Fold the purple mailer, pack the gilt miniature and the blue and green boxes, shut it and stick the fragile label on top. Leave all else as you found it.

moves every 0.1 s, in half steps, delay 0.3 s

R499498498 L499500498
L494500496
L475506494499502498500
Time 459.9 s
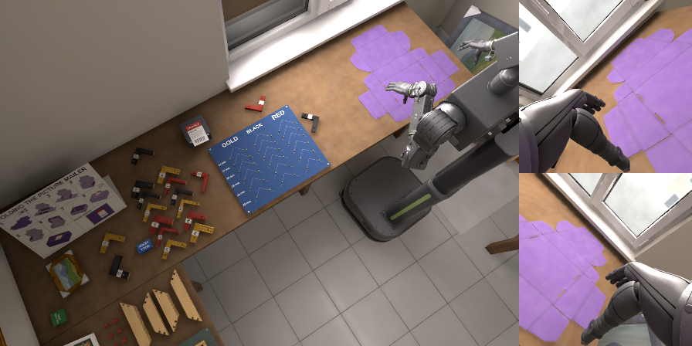C571 R744865520500600500443500582080t513490603i518589604m503590605r489590602l476588586e786828434 L662882479500600500556500417081t513510603i518411604m503411605r489410602l476412586e657852387

L439514487499504498500e455506484
L392518477499506498500e418508472
L345510471504510498500e383504457
L305486465509514500500e354494447
L276450465515518504500e330476438
L267404463520522510500e319454434
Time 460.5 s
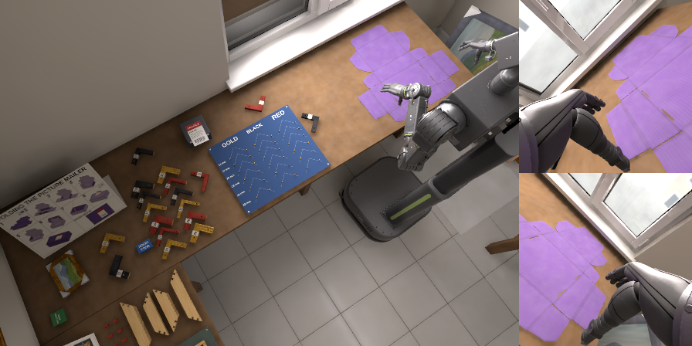C571 R745865520500600500443500582080t513490603i518589604m503590605r489590602l476588586e786828434 L654884478501600499555499417081t513510603i518411604m503411605r489410602l476412586e651853385

L276360465525526517500e317432433
L306324467530530521500e326412434
L346306468531532523500
L391308469527534525500
L430330473523532525500
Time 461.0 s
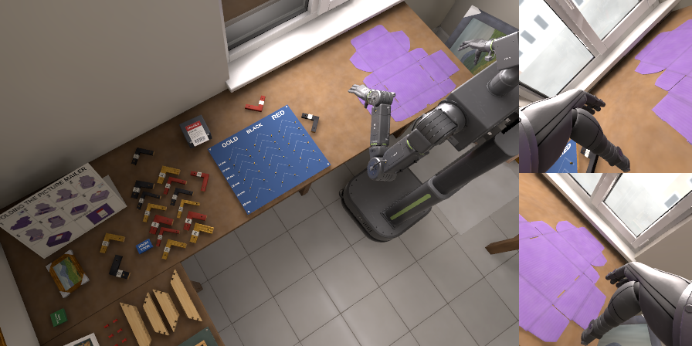C571 R744865520500600500443500582080t513490603i518589604m503590605r489590602l476588586e786828434 L611873472498600509544510410081t513510603i518411604m503410605r489410602l476412586e617848373

L462368480516526521500
L482416486510516513500
L495458494505508506500
L498484496
hold
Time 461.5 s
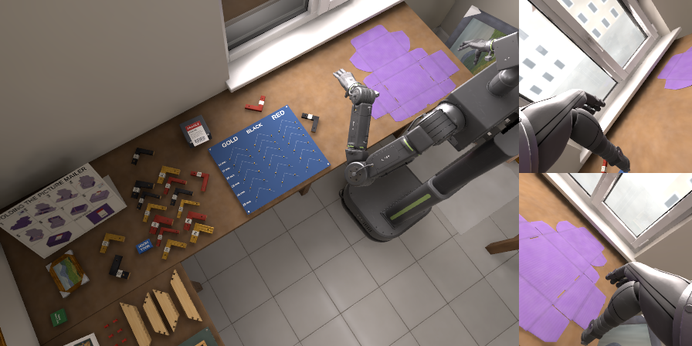C571 R744865520500600500443500582080t513490603i518589604m503590605r489590602l476588586e786828434 L587837467486595529520531407081t513510603i518411604m503410605r489410602l476412586e592829363

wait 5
L501498497
hold
hold
hold
R497500499
R480496505502498504500
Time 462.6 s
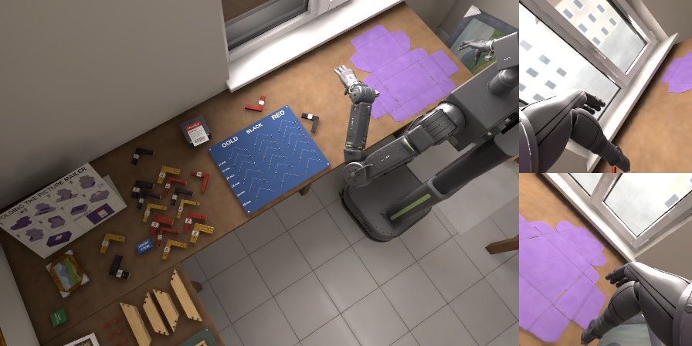C571 R744865520500600500443500582080t513490603i518589604m503590605r489590602l476588586e786828434 L586831466484594532515534407081t513510603i518411604m503410605r489410602l476412586e589826361

R442486518505492506500
R391470531510484513500e485522567
R339450542515476517500e475528602
R301428542519470522500e466526631
R283408533524466522500e457516650
R287392518527464520500e455498658
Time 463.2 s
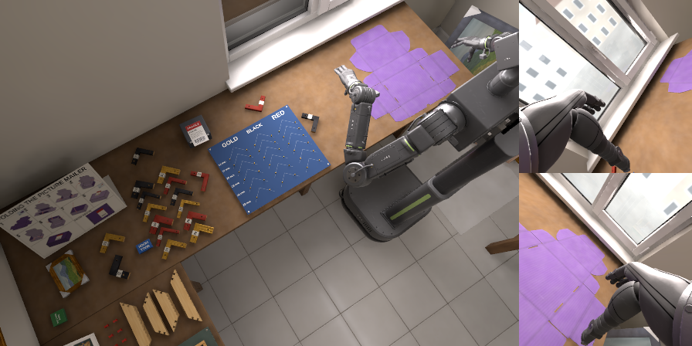C571 R733862523496600503439495579080t513490603i518589604m503590605r489590602l476588586e785831438 L586831466484594532515534407081t513510603i518411604m503411605r489410602l476412586e589826361

R308388501528464518500e456480655
R340394489528468513500e462464641
R376408481525474511500e470456620
R411428480520480506500e477454592
R444452484515486504500e485464562
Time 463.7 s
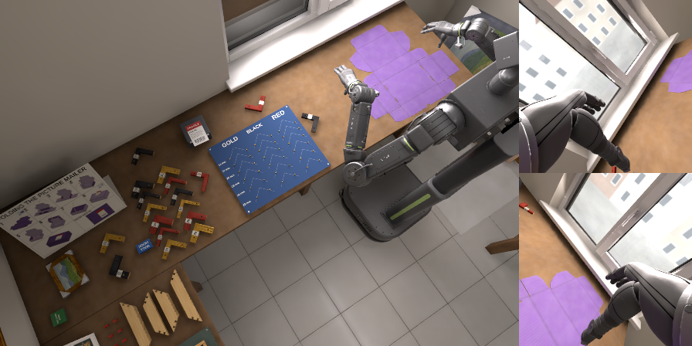C571 R691844530482597517424475561080t513490603i518589604m503590605r489590602l476588586e777833468 L586832467484594531515534407081t513510603i518411604m503411605r489410602l476412586e589826361

R471472489e495476536
hold
R496494497
hold
hold
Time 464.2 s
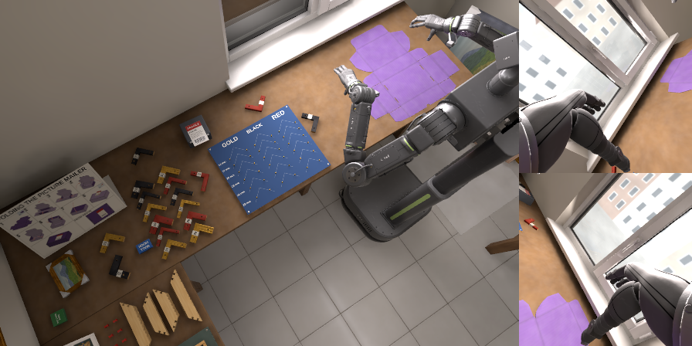C571 R676832528477594526419467548080t513490603i518589604m503590605r489590602l476588586e773825486 L586832466484594532515534407081t513510603i518411604m503411605r489410602l476412586e589826361

hold
hold
hold
R503498496
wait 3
Lt501500500
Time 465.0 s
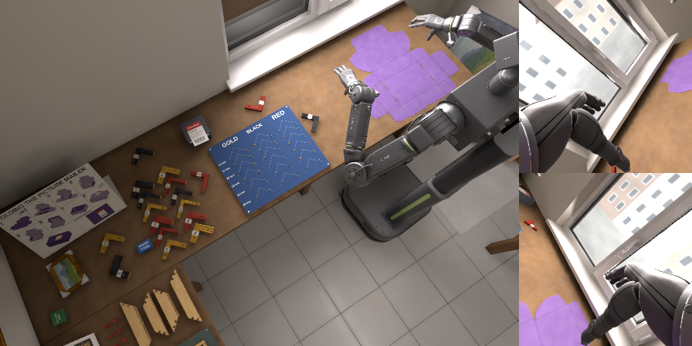C571 R675832528476594526419466548080t513490603i518589604m503590605r489590602l476588586e773825487 L586832466484594532515534407081t513510603i518411604m503410605r489410602l476412586e589826361

Lt517490502i501494498m500497500r500499500
Lt542465496i502486493m500488497r499493497l499498499
Lt549440481i504473482m500473491r498487494l496494495
Lt528426465i504476482m500468484r497476486l493489491
Lt494434463m500476484r497479487l492488489
Lr498484488
R501498497 Lt484484492m500495495l497495495
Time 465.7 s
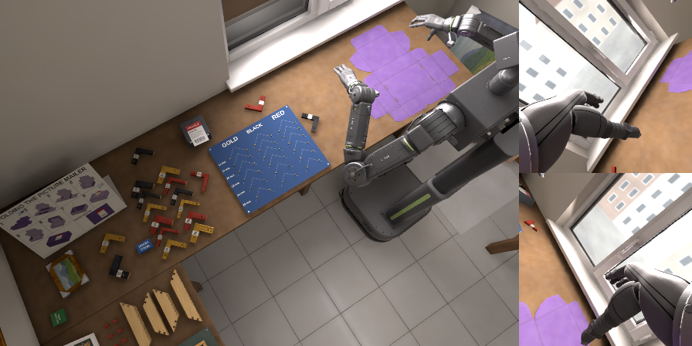C571 R675832527476594526419466548080t513490603i518589604m503590605r489590602l476588586e773825487 L586832466484594532515534407070t555479600i520397598m503396602r489403599l475410584e589826361

Lt493499502i497508506m500507506r499499498
Lt496512508i492532518m500542519r501524514l500508506
Lt490524510i492558519m501578504r504566511l505539514
Lt481534505i496557508m502577470r506580479l512563495
Lt476534496i500540499m502546461r505557457l512556470
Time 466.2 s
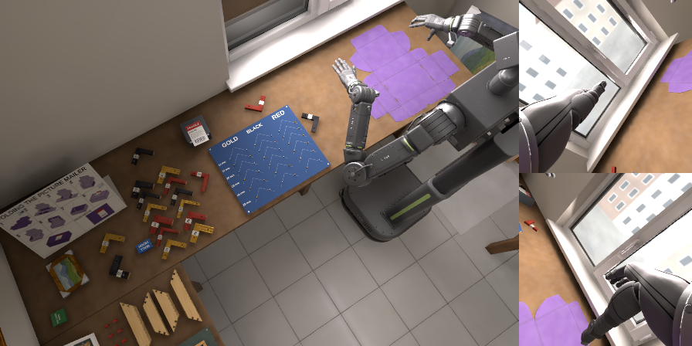C571 R675831527476594526419466548080t513490603i518589604m503590605r489590602l476588586e773825487 L586832466484594532515534407023t549415565i521387589m503374588r485380584l467399574e589826361

Lt481525494i501517497m501514474r503521466l515525464
Lt489514498i500506498
Lt494506499m500501495r500500495
Rt501500500 Lt498501499i500501500m500500496l500500498
Rt517510502i501506498m500503500r500501500 Lt498501498i500501500
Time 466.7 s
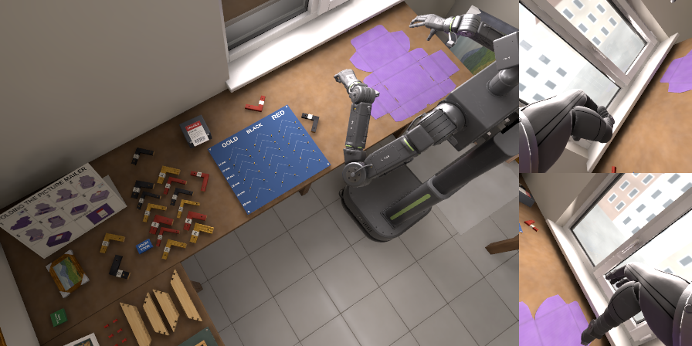C571 R675831527476594526419466548080t513490603i518589604m503590605r489590602l476588586e773825487 L586832466484594532515534407000t525456570i514457606m505463568r492467561l481467558e589826361

Rt542535496i502514493m500511497r499507497l499502499 Lr500500499l500500499
Rt549560481i504527482m500523492r498513494l496506495 Lt499501499
Rt528574465i504524482m500531485r497525486l493511491
Rt494566463m500523487r497521487l492512489
Rm500512491r498515487
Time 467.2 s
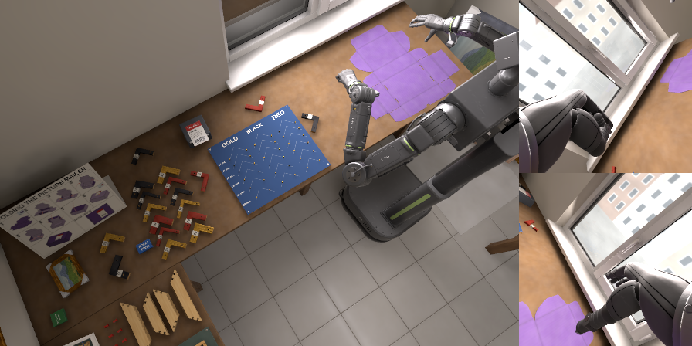C571 R675831527476594526419466548080t533501605i519594602m503594605r489592602l476588586e773825487 L586832466484594532515534407000t518462568i514459605m505464562r492466556l481467550e589826361

Rt485516491m500505496l497505495
Rt494501502i497492506m500494505r499502498
Rt496488509i492468518m500459517r500481512l500492506
Rt490476511i492442519m501422500r503437513l505462514
Rt480466505i496443508m502425472r506419483l511437495
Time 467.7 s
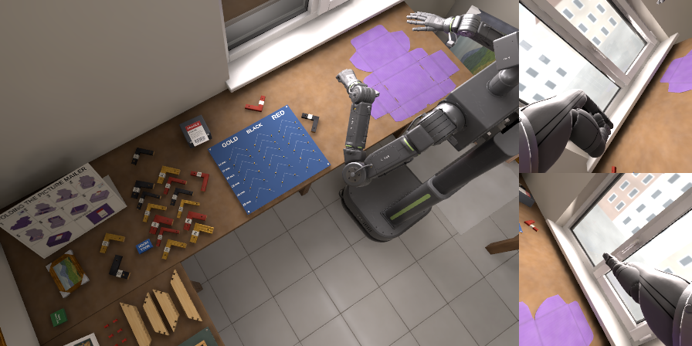C571 R675831527476594526419466548023t551585563i522615587m503626589r486620584l468601575e773825487 L586832466484594532515534407000t518463567i514460605m505464562r492467556l481467550e589826361

Rt474464495i500460499m502456459r506440460l512445471
Rt481475494i501483497r503476464l515474466
Rt490487496i500496499l505495478
Ri500497499m500499496r500499494l501499492
Rt499498499m500500498r500500496l500500496 B499499500
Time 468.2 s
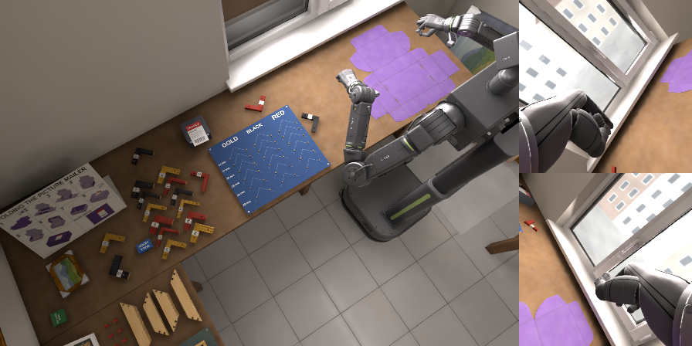C571 R675831527476594526419466548000t530552572i514547606m505539574r491537575l476537572e773825487 L586832466484594532515534407000t518463567i514460605m505464562r492467556l481467550e589826361

Rt499499499l500500499 B493496498
Rt498499499 B482489495
B470482493
B460476491
B453472489
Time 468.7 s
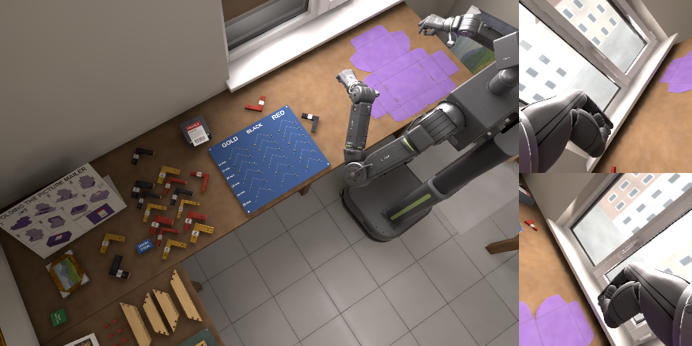C571 R676832527476594526419466548000t520538568i514541605m505537563r492533556l481532550e774825486 L587832466485594531515534407000t518463567i514460605m505464562r492467556l481467550e591826361

B449470488
B449470488
B453472488
B459475490
B467480492
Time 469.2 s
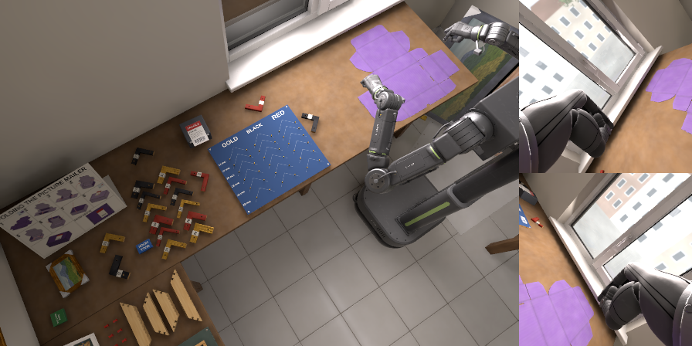C571 R705831516477594527421466551000t518538567i514541605m505537563r492533556l481532550e801824472 L614831459485593532512534407000t518463567i514460605m505464562r492467556l481467550e612825354

B478487495
hold
hold
hold
hold
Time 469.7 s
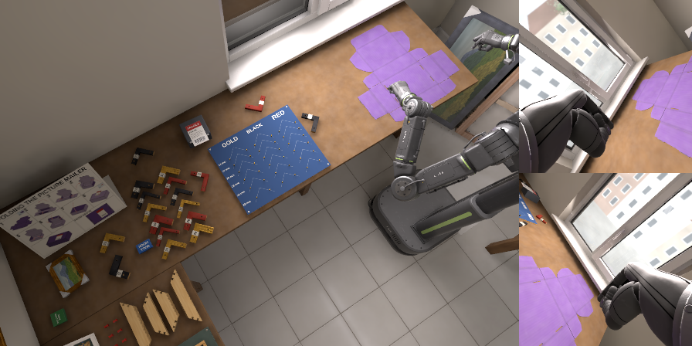C571 R732831506478593528423466554000t518538567i514541605m505537563r492533556l481532550e824825459 L638831451486593533508534406000t518463567i514460605m505464562r492467556l481467550e632826347

hold
hold
hold
hold
hold
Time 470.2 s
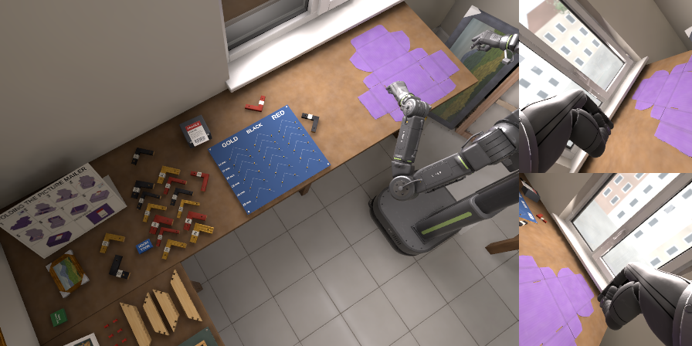C571 R730832506478594527423466554000t518538567i514541605m505537563r492533556l481532550e824825459 L636832452487594533509534406000t518463567i514460605m505464562r492467556l481467550e632826347

hold
hold
hold
hold
hold
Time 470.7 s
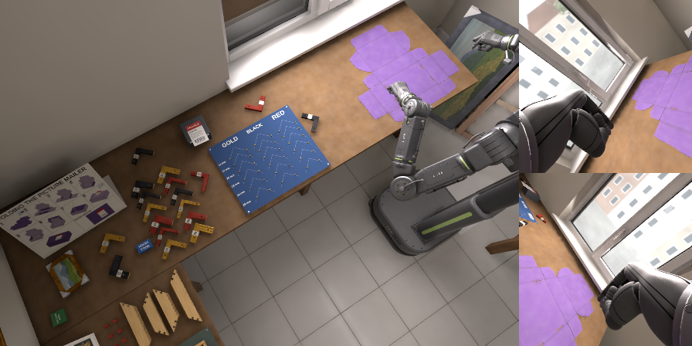C571 R730832506478594527423466554000t518538567i514541605m505537563r492533556l481532550e824825459 L637832452487594533509534406000t518463567i514460605m505464562r492467556l481467550e632826347

R500502500 L500502500
R499508498e498510501 L501508497e500510500
R501520497e500522500 L501520497e500522500
R503534496e500538500 L501534497e498536501
R501548497e500548500 L501548497e500548500
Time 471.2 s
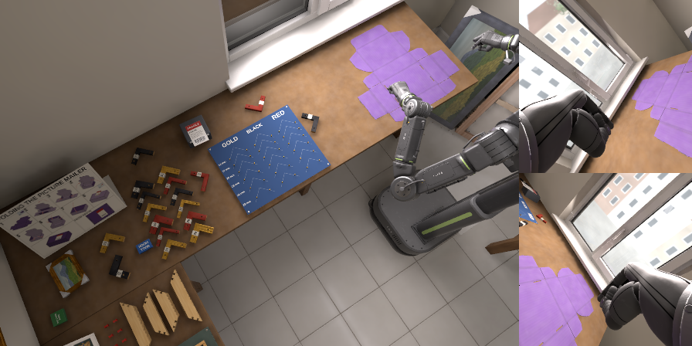C571 R730832506478594528423466554000t518538567i514541605m505537563r492533556l481532550e824825459 L637832452487594533509534406000t518463567i514460605m505464562r492467556l481467550e633826347

R502560499e501556497 L502560499e504556498
R502562499e500558496 L502562499e504558498
R502562499e500558496 L501562497e504558498
R501558497e499556498 L501558497e502556499
R501554497e498554501 L501554497e500554500
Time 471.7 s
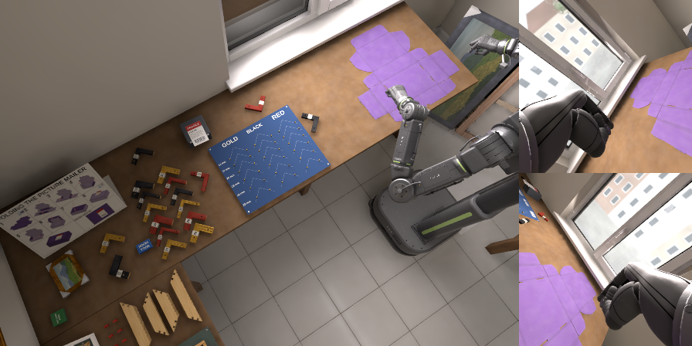C571 R730839506478594528423466554000t518538567i514541605m505537563r492533556l481532550e825832458 L637839452486594533509534406000t518463567i514460605m505464562r492467556l481467550e633833346

R501552497e498554501 L501552497e500554500
R501550497e499554503 L501550497e499554503
R501552497e499556503 L502552499e499556503
R501554497e499556503 L502554499e499556503
R502558499e500558500 L502558499e500556500
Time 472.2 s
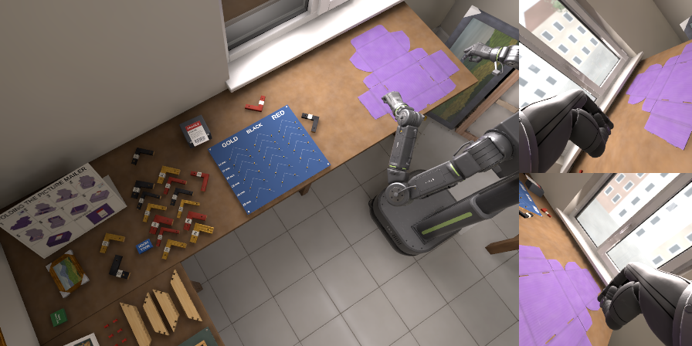C571 R730851506478594528423466554000t518538567i514541605m505537563r492533556l481532550e825843458 L637851452486594533509534406000t518463567i514460605m505464562r492467556l481467550e633844346

R502556499e500556500 L501556497e500556500
R502554499e498556501 L501554497e500556500
R501554497e498556501 L501554497e500556500
R501554497e498556501 L501554497e501556502
R501554497e498556501 L500554500e501556502
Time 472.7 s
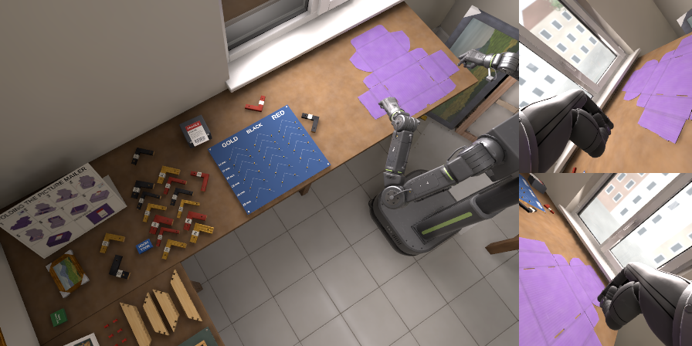C571 R730863506478594528423466554000t518538567i514541605m505537563r492533556l481532550e825855458 L637863452487594533509534406000t518463567i514460605m505464562r492467556l481467550e633856346

R501550497e499554503 L500550500e499554503
R501542497e499550507 L502542499e495550504
R502530499e497540508 L501530497e495540504
L501516497
R500506500
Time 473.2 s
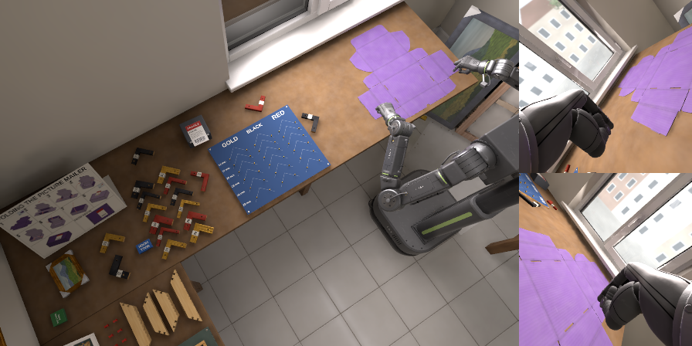C571 R730874506478594528423466554000t518538567i514541605m505537563r492533556l481532550e825866458 L637874452487594533509534406000t518463567i514460605m505464562r492467556l481467550e633867346

hold
hold
hold
R502518537502502499500 L500518538501496502500
R501536577504506498500 L498536576502494504500
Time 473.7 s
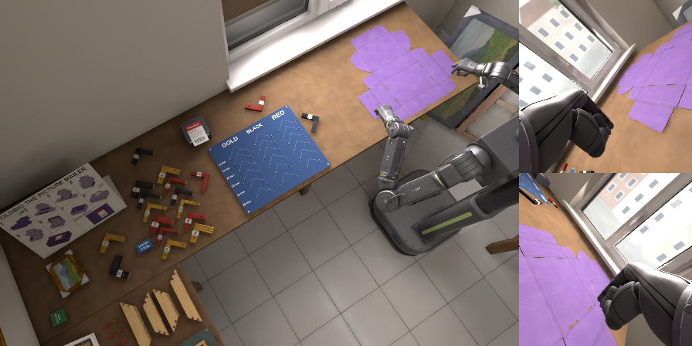C571 R730878506478594528423466554000t518538567i514541605m505537563r492533556l481532550e824871459 L637878452487594533509534406000t518463567i514460605m505464562r492467556l481467550e632872347

R500550608506508499500 L500550608501492506500
R499556622506510499500 L501556621501492506500
R502556623506510499500 L502556623502490508500
R501556621508510498500 L502556623503490507500
R501556621508510498500 L502556623503490507500
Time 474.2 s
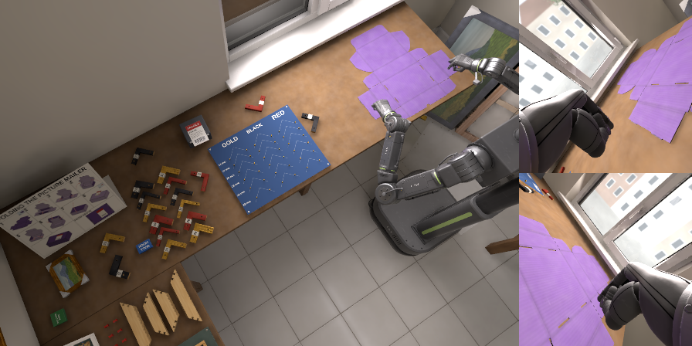C571 R730883518480593530424466555000t518538567i514541605m505537563r492533556l481532550e822872460 L636884464484593532511534407000t518463567i514460605m505464562r492467556l481467550e635877356

R499556622508510498500 L502556623503490507500
R499558622508510498500 L502556623502490508500
R499558622508510498500 L501558621502490508500
R500560615508510498500 L501560612503492507500
R499560602508510498500 L502562598503492505500
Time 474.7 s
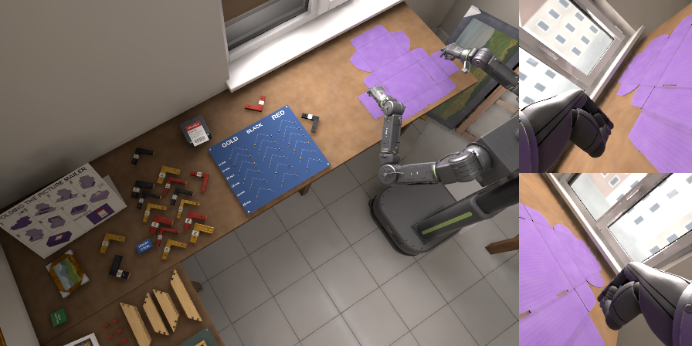C571 R731895544483592534427465559000t518538567i514541605m505537563r492533556l481532550e812874467 L636895489478592532516536408000t518463567i514460605m505464562r492467556l481467550e644884379

R500560571 L502560570
R500556542 L501558539502496504500
R501554517 L500556515
R500550504 L499552503
R500536500502502499500 L500538500
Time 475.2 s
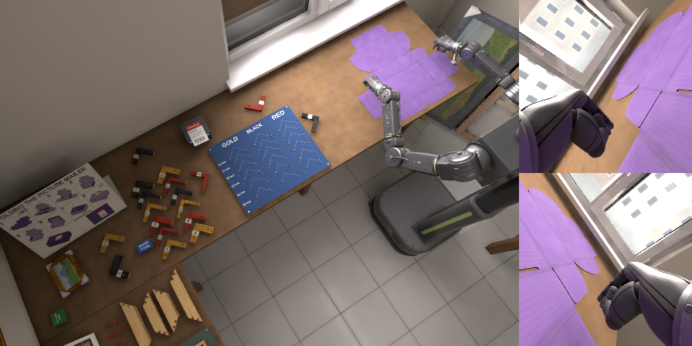C571 R731908565486591539430463561000t518538567i514541605m505537563r492533556l481532550e799873474 L636908509473591530520536409000t518463567i514460605m505464562r492467556l481467550e654883399

hold
hold
hold
hold
hold
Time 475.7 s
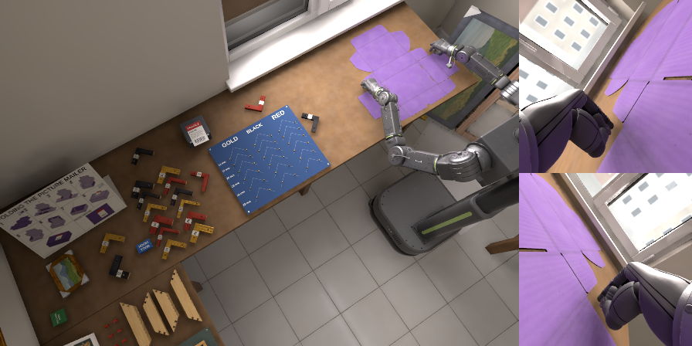C571 R731916566486591540431463561000t518538567i514541605m505537563r492533556l481532550e795874474 L636916511472591531520537409000t518463567i514460605m505464562r492467556l481467550e658884401

hold
hold
R498498496 L498496496
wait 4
R499500498 L501502497
R498504496 L501506497
R498506496 L502508499
R500508496 L502508499
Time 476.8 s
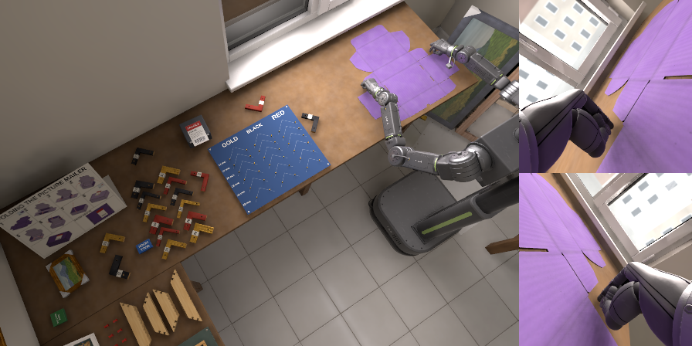C571 R731916566486591540431463562000t518538567i514541605m505537563r492533556l481532550e795874474 L636916511472591531520537409000t518463567i514460605m505464562r492467556l481467550e657884401

R500508496 L501508497
R500510496i500499500 L503512496
R499498498 L499498498
hold
L498498501
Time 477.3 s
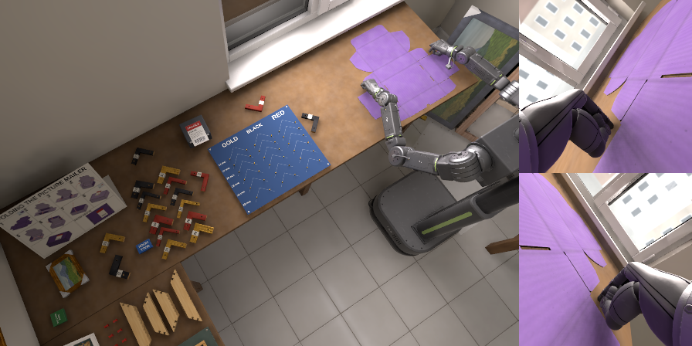C571 R731917566486591540431462561000t518538567i514541605m505537563r492533556l481532550e795874474 L636917511471591531520537410000t518463567i514460605m505464562r492467556l481467550e658884401

hold
Ri500499500
hold
R500498496 L503500496
R499500489 L508500494502502499500
R498502481 L516502492
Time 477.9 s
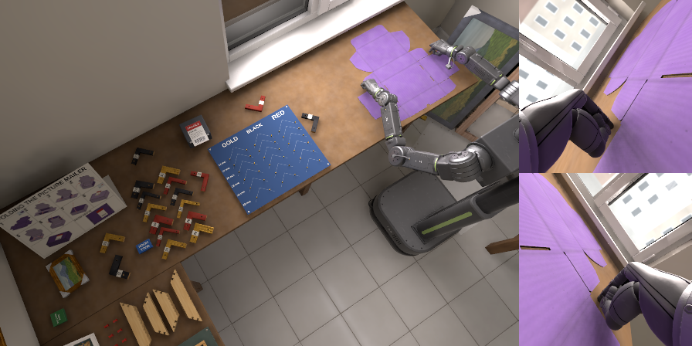C571 R730917566486591540431463562000t518538567i514540605m505537563r492533556l481532550e795874474 L636917511472591531520537409000t518463567i514460605m505464562r492467556l481467550e658884401

R496502478 L520504491
R496504473 L521506488
R495506469 L518506483
R494508459 L512506470
R491510442i501497499 L504506447
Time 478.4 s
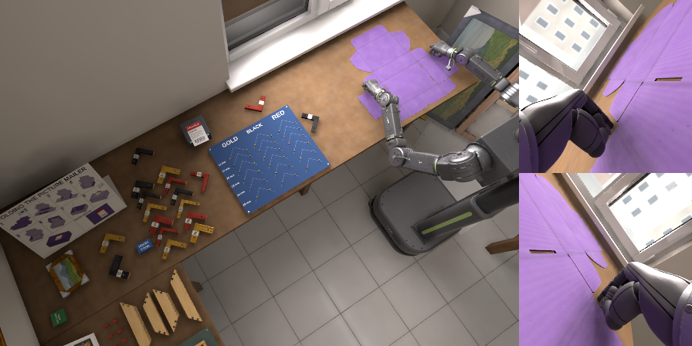C571 R730917564486591540431462562000t518538567i514541605m505537563r492533556l481532550e795876473 L638917510472591532520538410000t518463567i514459605m505464562r492467556l481467550e659885400

R488512426 L493504428i501504499
R485514416499498498500 L490502417i501505498
R485518412i501494498 L485502412i501506498
R488520413 L485500412
R487522411i502490497 L485500412i500503499
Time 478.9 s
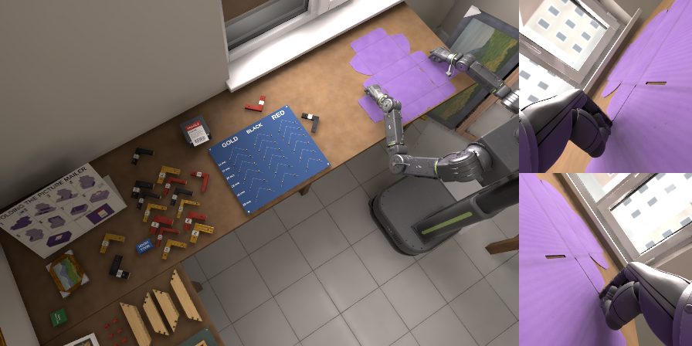C571 R729917554486590541431462561000t518538567i514546606m505537563r492533556l481532550e798880467 L640917501472590532520538410000t518463567i514457606m505464562r492467556l481467550e659889393

R485522412i502486496 L485500412i501505498
R486522409i503483496 L485500412
R486524409i503481495 L485500412i501505498
R487524411i503480494 L486500414
R488526413i504479494 L487498416
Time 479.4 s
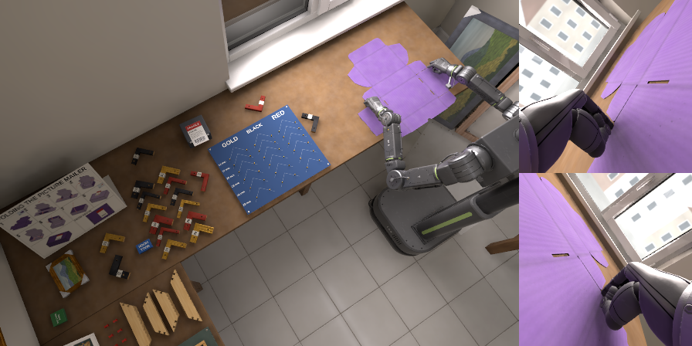C571 R726918537485590542431461561000t518538567i512554608m505537563r492533556l481532550e802887455 L637917484472590532520538410000t518463567i515461604m505464562r492467556l481467550e655891375

R489528419i504477493 L489498424
R490526432i504474492 L491498438i499500500
R492526451i504473491 L493500457i499497501
R495526469i503471490 L495500476i499496502
Ri504471490
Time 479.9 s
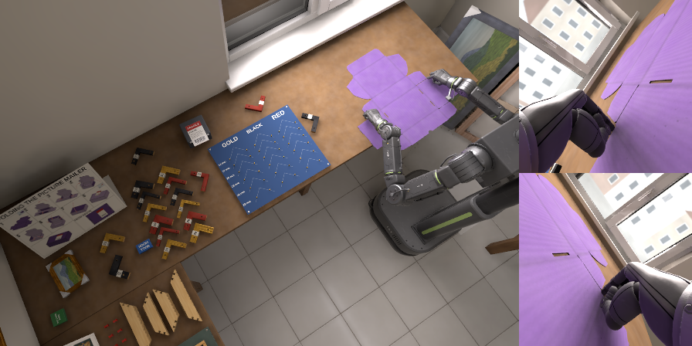C571 R723918521485589543431460560000t518538567i513555608m505537563r492533556l481532550e802893442 L634917467472590532520538410000t518463567i515465603m505464562r492467556l481467550e652890358

R499526489i506469489 Li500498501
Ri506469488
Ri506468487
hold
Ri506468487
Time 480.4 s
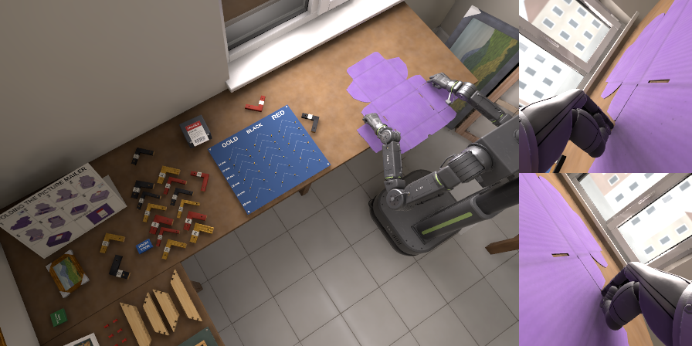C571 R722918517485589543431459560000t518538567i512552607m505537563r492533556l481532550e802894437 L633917462472591532520538410000t518463567i515460605m505464562r492467556l481467550e651888353

R501526493 L501500502500496500500
R501520493491496495500i506468486 L504502503498492501500
R502516490490492493500i506468486 L504504505498488501500
R502512490489492494500i506468486
R504510489490492493500i506469486
R506510489i506471486
